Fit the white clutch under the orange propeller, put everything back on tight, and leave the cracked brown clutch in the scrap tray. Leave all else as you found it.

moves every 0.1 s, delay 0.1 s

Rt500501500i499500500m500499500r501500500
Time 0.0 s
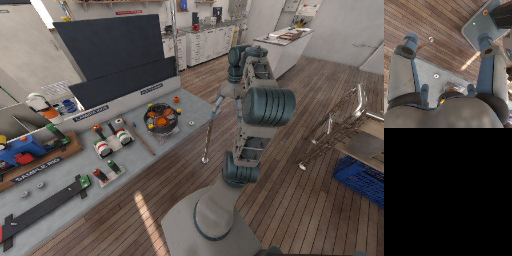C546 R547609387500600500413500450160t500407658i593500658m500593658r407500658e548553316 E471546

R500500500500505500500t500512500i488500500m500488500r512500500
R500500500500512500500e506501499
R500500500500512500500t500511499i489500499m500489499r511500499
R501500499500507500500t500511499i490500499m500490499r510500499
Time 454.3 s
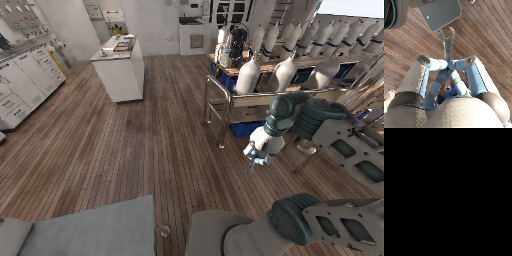C545 R568620324500600500485500599009t500485655i514500655m500513655r486500655e588555255 E509545

hold
hold
hold
B504500503
B509500509
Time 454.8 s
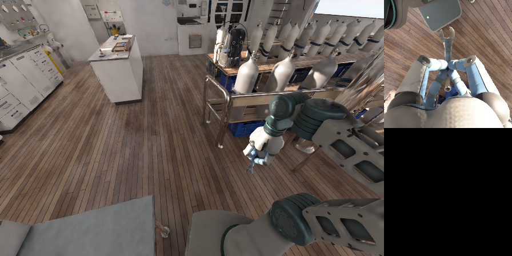C545 R568620324500600500485500599009t500485655i514500655m500513655r486500655e588555255 E509545

B515500515
B520500520
B525501525
B530501530
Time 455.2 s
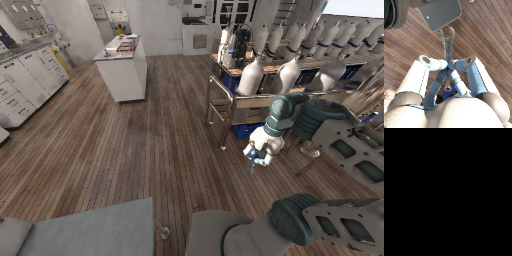C545 R568620325500600500485500599009t500485655i514500655m500513655r486500655e588555255 E509545

R499500501 B535501534
B540501537
B545502543
B549502547
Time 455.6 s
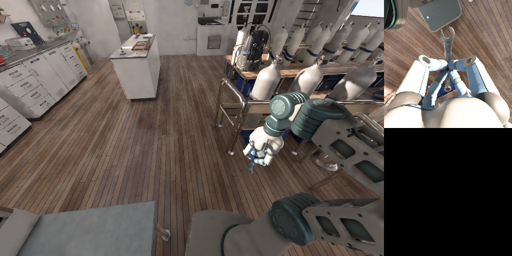C545 R568620325500600500485500599009t500485655i514500655m500513655r486500655e588555255 E509545

B553503550
B557503553
B560503557
B563504559
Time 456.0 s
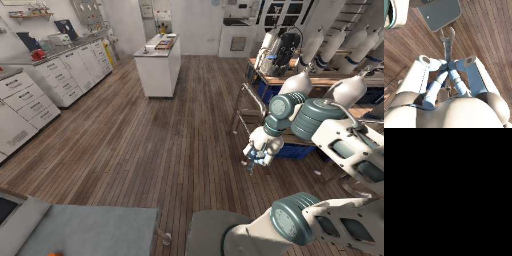C545 R568620325500600500485500599009t500485655i514500655m500513655r486500655e588555255 E509545

B566504563
B568504563
B570504565
B571505568
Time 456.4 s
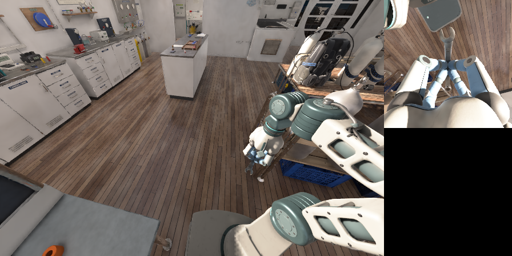C545 R568620325500600500485500599009t500485655i514500655m500513655r486500655e588555255 E509545

B572505569
B573505568
B573505567
B573505568
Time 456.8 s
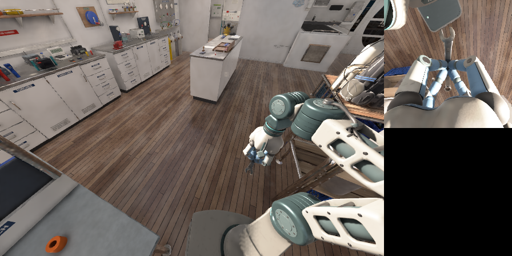C545 R568620325500600500485500599009t500485655i514500655m500513655r486500655e588555255 E509545

B572505568
B571505567
B570505565
B568505563
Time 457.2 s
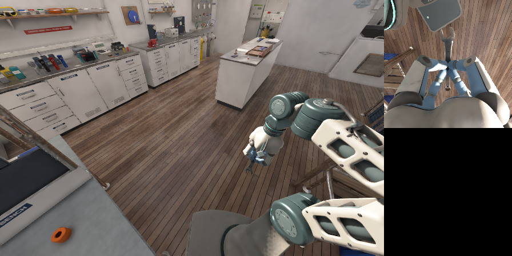C545 R568620325500600500485500599009t500485655i514500655m500513655r486500655e588555255 E509545

B566504561
B563504558
B560504556
B557504554
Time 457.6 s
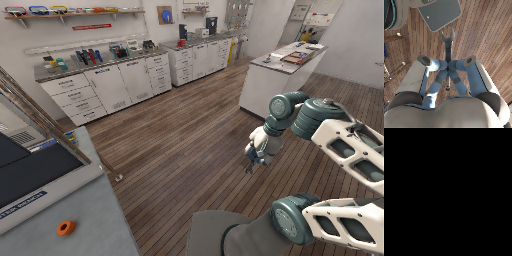C545 R568620325500600500485500599009t500485655i514500655m500513655r486500655e588555255 E509545

B553503548
B549503543
B544503540
B540502535
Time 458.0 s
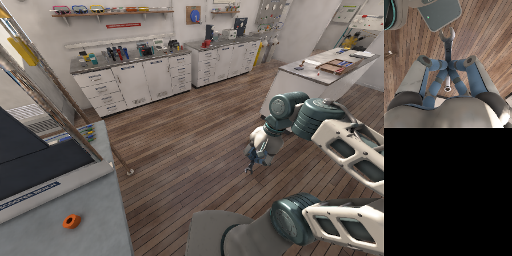C545 R568620325500600500485500599009t500485655i514500655m500513655r486500655e588555255 E509545

B535502529
B530501524
B525501520
B520501514
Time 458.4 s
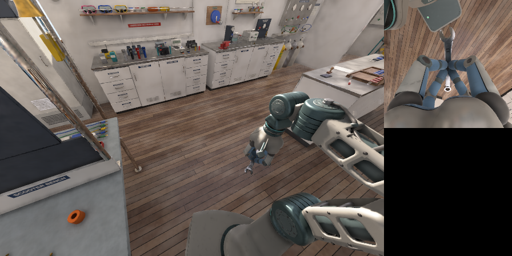C545 R568620324500600500485500599009t500485655i514500655m500513655r486500655e588555255 E509545

R501499499 B515501510
B509501506
hold
hold
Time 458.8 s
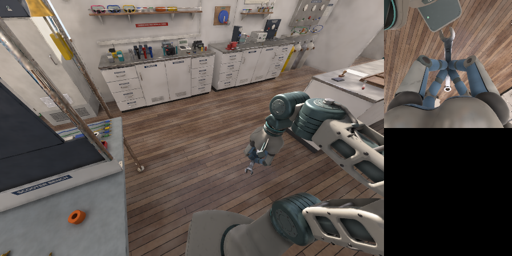C545 R568620324500600500485500599009t500485655i514500655m500513655r486500655e588555255 E509545

hold
hold
B500500500
B502500501
